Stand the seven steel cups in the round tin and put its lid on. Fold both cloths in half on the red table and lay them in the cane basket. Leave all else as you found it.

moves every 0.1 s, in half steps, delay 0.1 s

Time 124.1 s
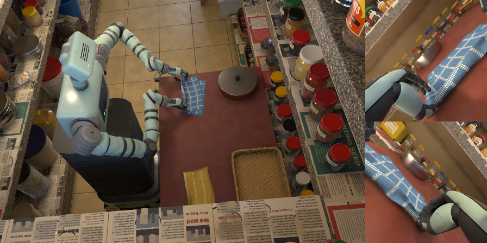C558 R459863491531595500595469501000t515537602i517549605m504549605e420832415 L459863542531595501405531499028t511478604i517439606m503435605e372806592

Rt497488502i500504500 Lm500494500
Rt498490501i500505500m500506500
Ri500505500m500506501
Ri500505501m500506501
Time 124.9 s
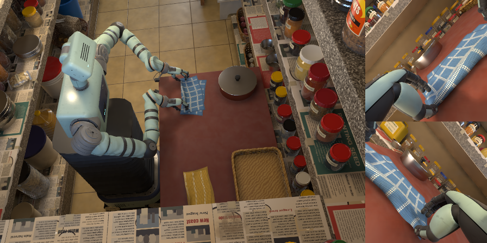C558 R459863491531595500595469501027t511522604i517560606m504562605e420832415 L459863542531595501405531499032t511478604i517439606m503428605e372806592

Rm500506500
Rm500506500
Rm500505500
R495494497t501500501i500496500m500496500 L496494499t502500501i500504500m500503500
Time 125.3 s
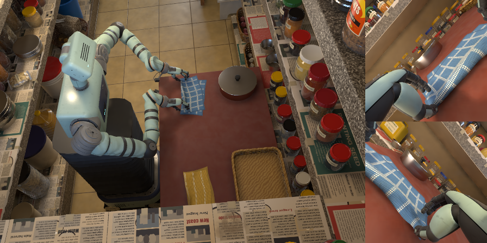C558 R459863491531595500595469501031t511522604i517561606m504569605e420832415 L459863542531595501405531499032t511478604i517439606m503428605e372806592

R481474497m500489500 L481478499m500509500
R475456498500498502500m500488500 L475462498500500502500m500512500
R510460508499492511500t501503499i500497499m500500499e522478505 L502460493501496510500m500512500
R557474514495484520500t501508498i500495498m500502499e553444505 L543468489501492520500t500495498i500504499m500499499
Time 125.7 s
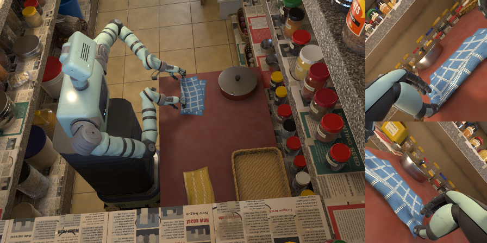C558 R456858491529596500596471503024t512522605i517557606m504560606e419834416 L456858542529596501404529499025t513478605i517443606m503437605e371802593

R586490519492480527500t501500500i501500500m500496500e560430507 L571484486501490527500t500500499i500501500m500502500
R592500520493478529500i500502500e551428514 L577498484500490531500m500503500
R586512519495478528500i500503501e538436519 L568514484501490529500i500498500
R573522518498480523500 L556528486502492522500
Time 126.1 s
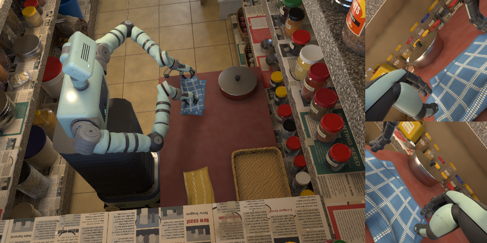C558 R474857495510599498598491518021t513524604i518556605m504558605e430821418 L470857540509600503401509492022t513477604i517444605m503441605e387803589

R544534509499488513500 L530536490500494515500
R515540500 L507536496
R500526498 L498522499
hold
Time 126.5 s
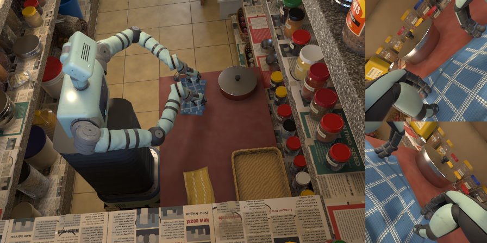C558 R482865498501600497597500525022t513523605i518557605m504557605e432815422 L476865538499600503401500488022t512478604i517443605m504443605e397808583

hold
hold
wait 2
R500498498 L498498499
R500500498 L498500499
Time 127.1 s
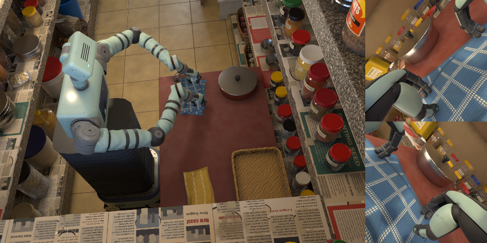C558 R482865498502600497597499525022t513523605i518557605m504557605e432816422 L476865538500600503401500488022t512478604i517443605m504443605e396809582

R497502497 L498502499
R497502497 L500502498
R499504494500504502500 L505502495502504500500t501496500i500503500m500502500
R498502490500508502500 L510500491500508500500t501492498i500505499m500503499
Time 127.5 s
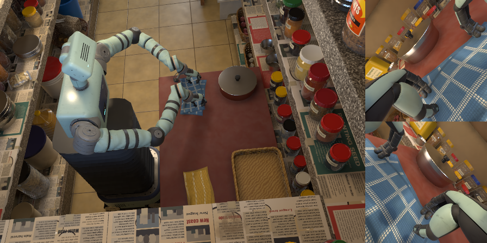C558 R482866497502600497597499525022t513523605i518557605m504557605e432816422 L476866538500600503401501488022t512478604i517443605m504443605e396809582

R498502486500508500500t499499500m499500500 L513500486500510500500t501490498i500505499m500503499
R498502484500508500500i500499500 L513502486500510500500t501493498
R498502484498510500500 L511500487500510500500t500499500i501500500
R498502486498510500500t499499500 L511500487500512500500t500502501i500498501m500499501
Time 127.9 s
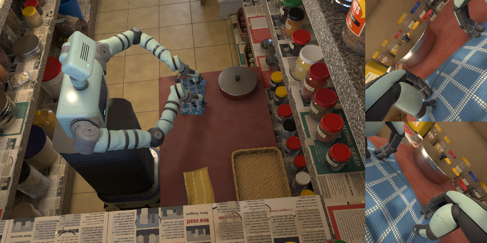C558 R481866496501600498598499520022t513523605i518557605m503556605e431817422 L478866537501600503400501495009t513470602i517450603m504448604e398810581

R498502486498510500500 L513500488500512500500t500504501i500497501
R498502486500510502500 L513500488500510500500i500496501
R498502486500510502500 L513502488500510500500t500502501i500497501
R498502486498510500500t500499500 L513502486500510500500t501501501i500497501
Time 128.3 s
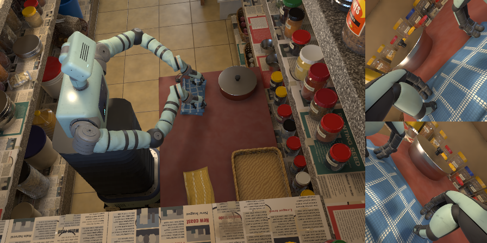C558 R481866494501600498599499513022t513522605i518556605m503556605e431818421 L481866534501600503400501503013t512474603i517449604m503448604e401809580

R498502486498510500500m501501500 L513502486500510500500
R498502486500510500500 L513502488500510500500t502499500
R498502486500510500500i499501500 L513502488500510498500
R499502488498508500500 L512502489500508498500
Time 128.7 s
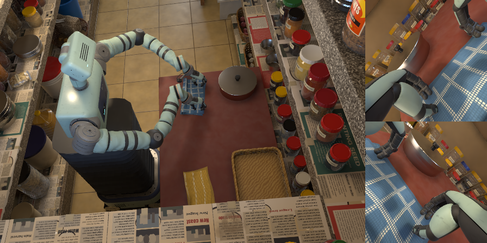C558 R481866492501600497600499505022t513522605i518556605m504557605e430819421 L484866532501600504401500510018t511478605i517448604m503447604e403809578

L506502492500506500500
hold
hold
R495482495t499496499i500505500m499503500 L496480499t502498500i501497501m500499501
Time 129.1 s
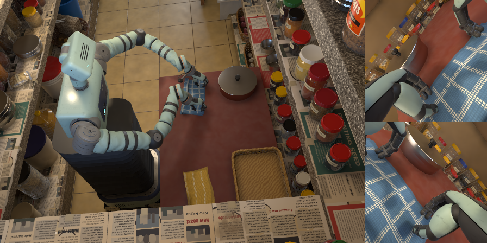C558 R481866491501600497600499502022t513522605i517556605m504557605e430819421 L486866531501600503401500515018t511478604i517448604m503447604e404809577

R486462495500500500500t499490499i500512500m499510500 L488460501500498498500t502501500i501494501m500496501
R464456495503500495500t500489500i500512500m500511500 L464454511499498494500t501508500i500490501m500490501
R435462496504498493500t500492500i500507500m500508500 L436462523498496490500t500512500i500488500m500487500
R419474498504498491500m500503500e481532482 L421476529495496489500i500490500m500489500
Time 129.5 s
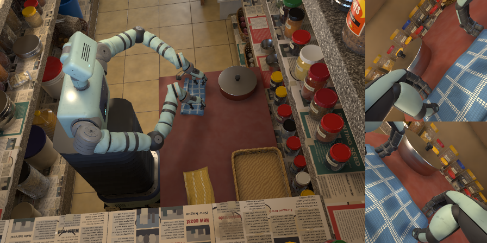C558 R478860490502600498600498502038t512514604i517565605m503565605e430821419 L483860532503600503401502514023t513479604i518442605m503443605e401805581

R419488498502498491500t500499500 L421490531496496491500
R435496496502498493500 L436498523497496495500
R456498497501500496500 L456498513497498497500
R479498497500500498500 L479498507
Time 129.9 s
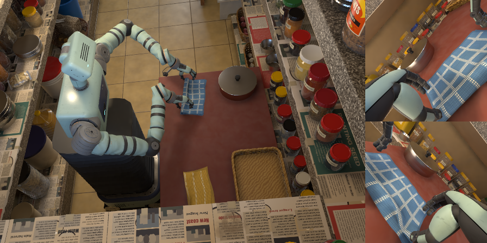C558 R462857490509600501600491504045t512511604i517568605m503568605e424828415 L467857539510600500401510510043t512488604i518433605m503433605e386800590

R491498498 L492498502
L498498499500500500500
hold
hold
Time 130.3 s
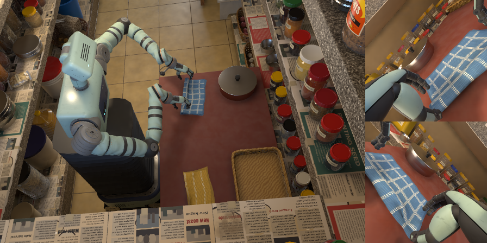C558 R459857490509600500599491504045t512511604i517568605m503568605e423830415 L465857540511599499401511510043t513489604i518433605m503433605e383799591

R496516501500500498500 L498514499
R497532503 L498530500500498500500
R499536502501500498500e503498497 L497534503
R497532503 L498530500
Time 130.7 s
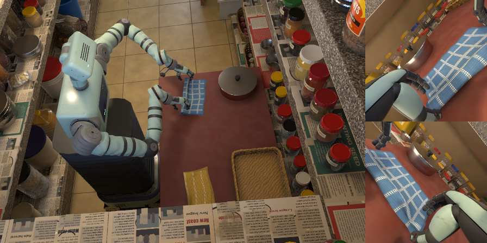C558 R459861490510599500599490504045t512511604i517568605m503568605e422831415 L464861540511599499401511509043t513489604i518433605m503432605e383802591

R496518501 L498516500500500500500
hold
hold
hold
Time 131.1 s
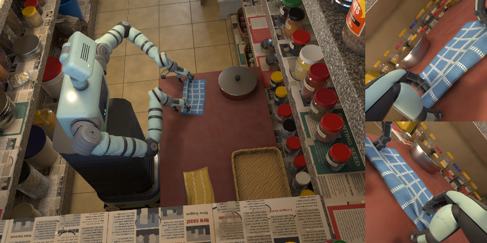C558 R459866491511599501599489504044t512511604i517568605m503568605e423830415 L464865541511599499401511509043t513489604i518433605m503433605e382804590

Rt501503501i500497500m500497500 Lt500497500i500503500m500503500
Rt500505500i500495500m500495500 Lt500494500i500505500m500505500
Rm500495500 Li500505500m500505500
Ri500495500m500495500 Lt500495500i500505500m500505500
Rt501505500i500495500m500495500 Lt500496500i500505500m500505500
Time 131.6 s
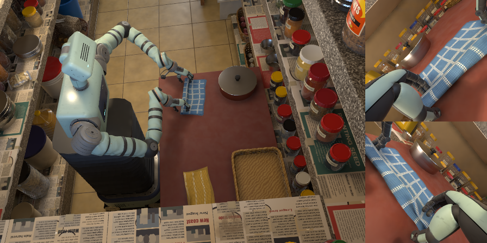C558 R459865491511599501599489504039t512513604i517564605m503564605e423830415 L464865541511599499401511509035t513485604i518437605m503437605e382804590

Ri500495500m500495500 Lt500496500i500505500m500505500
Ri500495500m500495500 Lt500496500i500505500m500505500
Rt500505500i500495500m500495500 Lt500496500i500505500m500505500
Rt500505500i500495500m500495500 Lt500496500i500505500m500506500
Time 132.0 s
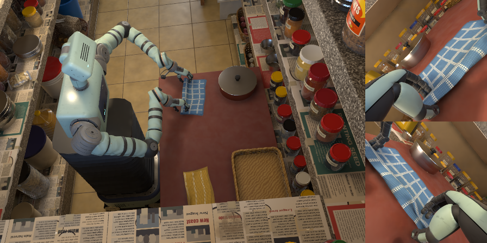C558 R459866491511599501599489504031t512515605i517558605m503558605e423830415 L464865541511599499401511509025t513480604i518442605m503442605e382804590

Rt500506500i500495500m500495500 Lt500496500i500505500m500506500
Rt500506500i500495500m500495500 Lt500496500i500505500m500506500
Rt500507500i500495500m500495500 Lt500496500i500505500m500506500
Rt501507500i500495500m500495500 Lt500495500i500506500m500506500
